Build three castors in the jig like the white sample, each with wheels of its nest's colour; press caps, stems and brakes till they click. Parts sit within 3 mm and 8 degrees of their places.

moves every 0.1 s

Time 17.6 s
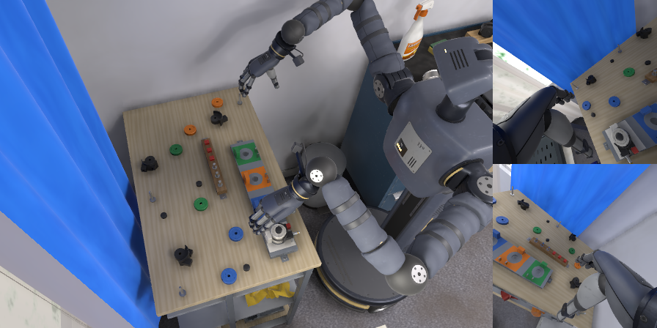C555 R511728486500600500404500471096t515488623i521606624m504606625r487607622l472604602e593682550 L516734369500600500596500529096t515512623i521394624m504394625r487393622l472396602e591718322

hold
Rm500498500
Ri498500500m500481499r500489501l500498501
Ri496500500m500456485r500458494l502476507
Ri495500500m502445462r502437467l506446496
Rm502458456r503449447l507439468
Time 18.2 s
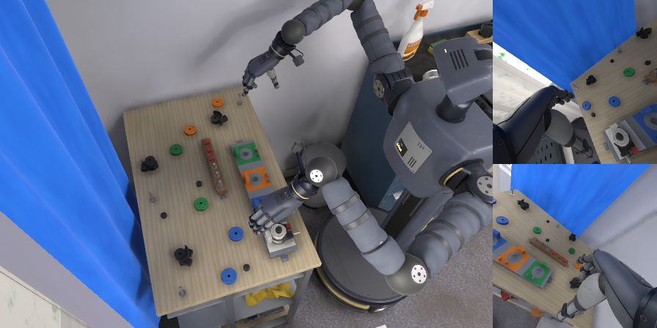C555 R511728486500600500404500471076t515488623i517605624m505553600r488551603l476563606e593682550 L516734369500600500596500529096t515512623i521394624m504394625r487393622l472396602e591718322

Ri498500500m502482469r502476456l504462454
Rr501496479l502489463
Rm500499494l500500483
Rt500501500i500499500m500500495r500501495l501500494
Rt500509501i500491501r500501496 L506500496
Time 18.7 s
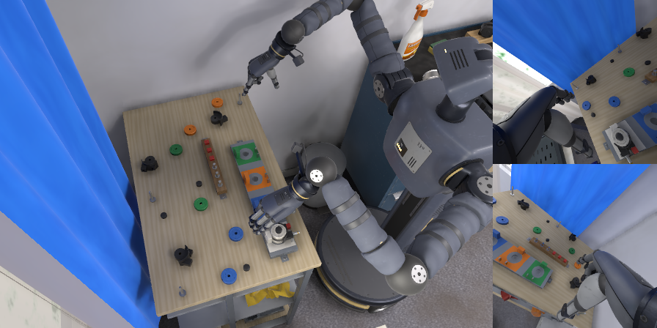C555 R511728486500600500404500471071t515488623i516605624m506543576r490540569l479539560e593682550 L516734369500600500596500529096t515512623i521394624m504394625r487393622l472396602e591718322

Rt500513501i500488501 L515500490
Rt500515501i500485501 L527500482
Rt500513500i500486500 L537500475
Rt500513500i500487500 L542499471
Rt500514500i500488500 L544500471
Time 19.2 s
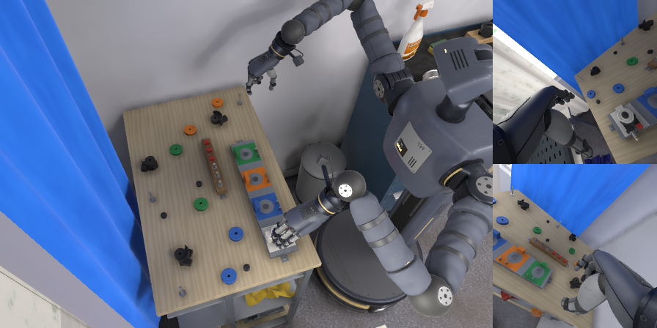C555 R511728486500600500404500471038t515510624i516582625m506544574r490540567l479539559e593682550 L533734358499600500596501529096t515512623i521394624m504394625r487393622l472396602e602721310

Rt500513500i500488500 L545500471
Rt500510500i500488500 L544500471
Rt500509500i500489500 L544499471e548499476
Rt500509500i499496500 L545500471
Rt500503500i499496500 L545500470
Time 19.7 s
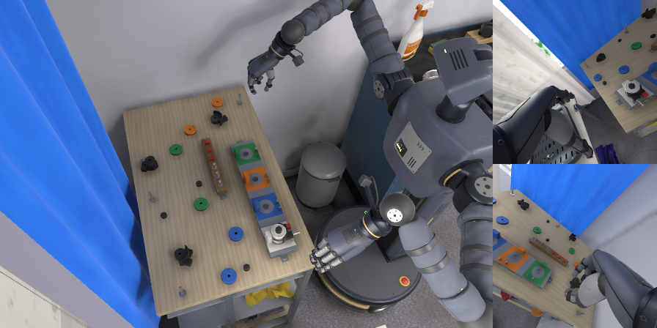C555 R511728486500600500404500471015t515526624i515568625m506544574r490540567l479539559e593682550 L557734342500600500596500529096t515512623i521394624m504394625r487393622l472396602e627722297

Rt500503500 L544500470
Rt500504499i501493499r500500499 L544499471
Rt501517496i502483495m500500497r500500497l500501498 L544499471
Rt500506499i501494499m500500499r500500499l500501500 L543500471
Rt500497501i499506501m500500501r500500501l500500501 L541500473
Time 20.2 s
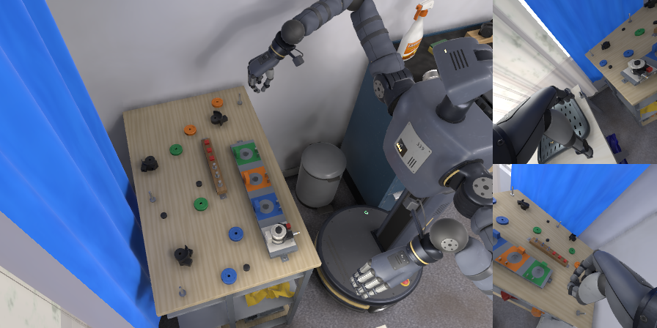C555 R511728486500600500404500471000t516537622i517554623m506544572r490540565l479539558e593682550 L578734328500600500596500529096t515512623i521394624m504394625r487393622l472396602e662720292

Rt499491502 L534500478
Rr500500501 L525499484
L513500491
L504500496
hold
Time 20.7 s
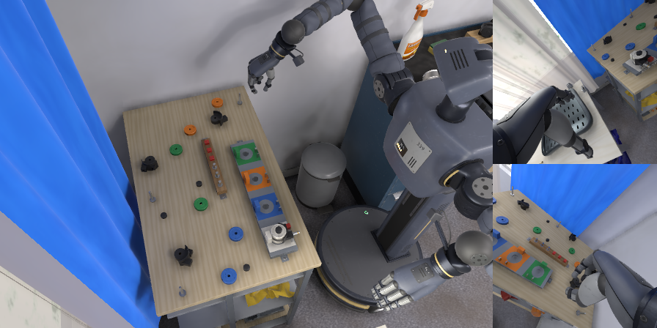C555 R511728486500600500404500471011t515528624i515565625m506544575r490540566l479539560e593682550 L590734320500600500596500529096t515512623i521394624m504394625r487393622l472396602e682716297

hold
hold
R501498500 L501498500
R500493500e500493500 L500493500e500494500
R500486500e500485500 L500487500e500486500
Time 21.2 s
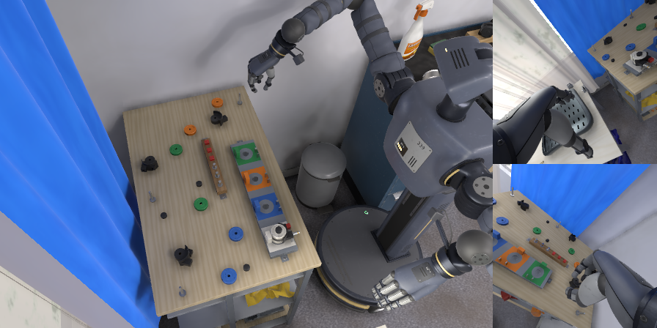C555 R511726486500600500404500471011t515528624i515565625m506544575r490540566l479539560e593681550 L590732320500600500596500529096t515512623i521394624m504394625r487393622l472396602e682715297

R500480500e500480500 L500481500e500480500
R501476500e500478500 L501476500e498480499
R500474500e500477499 L500474500e497479499
R500476500e500478499 L500476500e498479499
R500479500e500480500 L500480500e500480500
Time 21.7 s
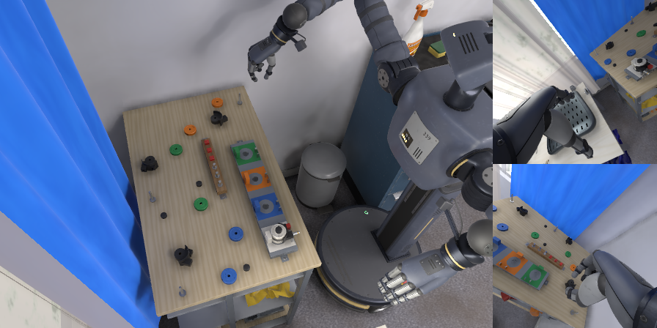C555 R511714486500600500404500471011t515528624i515565625m506544575r490540566l479539560e593669549 L590721320500600500596500529096t515512623i521394624m504394625r487393622l472396602e681704297

R500480500e500480500 L500479500e500480500
R500481500e500480500 L500481501e501479500
R500481500e500480500 L500481501e501480500
R500481500e500480500 L500481500e500480500
R500480500e500480500 L500479499e500480500
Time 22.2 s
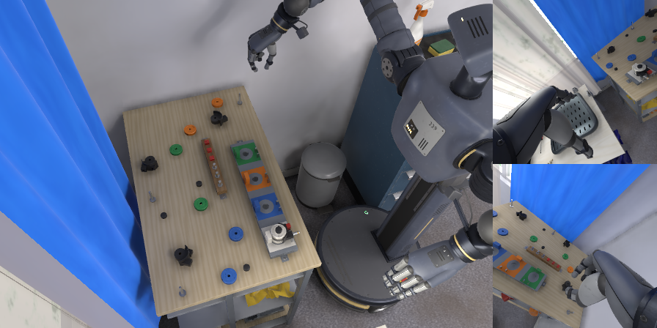C555 R511702486500600500404500471011t515528624i515565625m506544575r490540566l479539560e593658549 L590709320500600500596500529096t515512623i521394624m504394625r487393622l472396602e681694297

R501479500e500480500 L500479500e500480500
R501480500e500480501 L500481500e501480500
R500481500e500479501 L500481500e501478500
R500483500e499479501 L500482500e503477501
R500488500e500484501 L500488500e504481501
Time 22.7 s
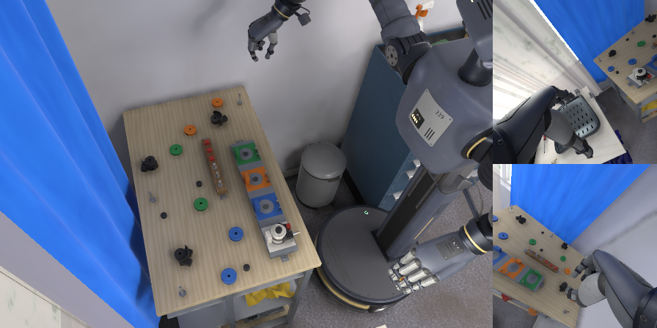C555 R511692486500600500404500471011t515528624i515565625m506544575r490540566l479539560e593647550 L590699320500600500596500529096t515512623i521394624m504394625r487393622l472396602e681682297

R500494500 L500494500
hold
hold
hold
hold
hold
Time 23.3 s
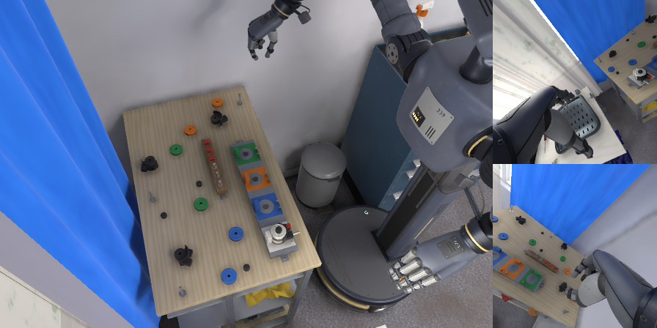C555 R511692486500600500404500471011t515528624i515565625m506544575r490540566l479539560e593645550 L590698320500600500596500529096t515512623i521394624m504394625r487393622l472396602e682680297

B507500497
B520500490
R497501500 B536499482
B548499477
B556499474
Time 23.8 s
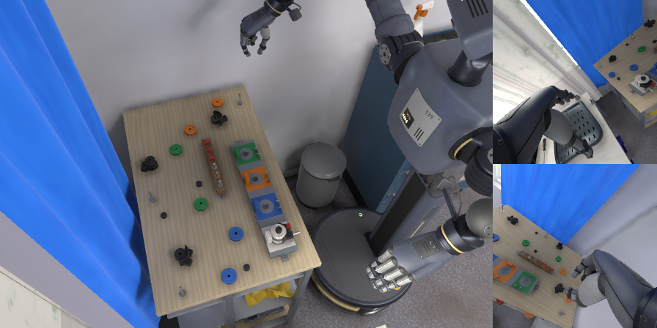C555 R503691489499600500403499476011t515528624i515565625m506544575r490540566l479539560e586646549 L573698320499600500597501525096t515512623i521394624m504394625r487393622l472396602e663680292

R494503500 B559499473
B557499472
B550499476
B539499481
R504498500 B525499488
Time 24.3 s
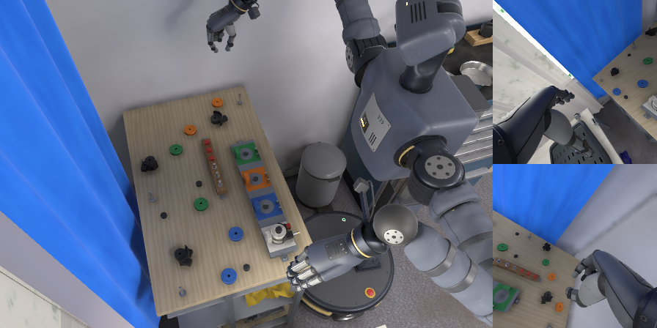C555 R480692496500600500401500484011t515528624i515565625m506544575r490540566l479539560e569646548 L536698320501600500599499516096t515512623i521394624m504394625r487393622l472396602e623680285

B510500497
B501500509
L507498500 B498500523
L505499499 B499500537
R498500498 B500500550
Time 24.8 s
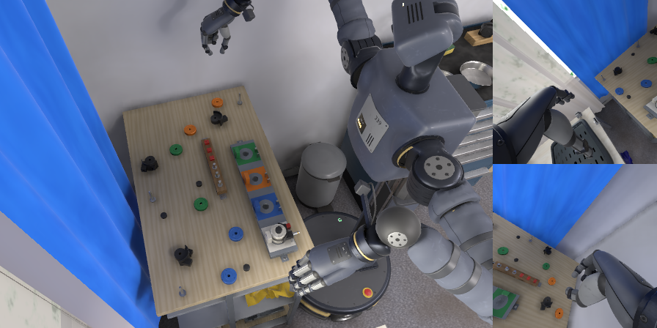C555 R475691489499600500402499480011t515528624i515565625m506544575r490540566l479539560e561646545 L539698317500600500598500520096t515512623i521394624m504394625r487393622l472396602e627680286

B500500560
R497501498 L498501499 B500500568
R501499498 B500500572
L504499500 B500500575
L503499500 B500500574
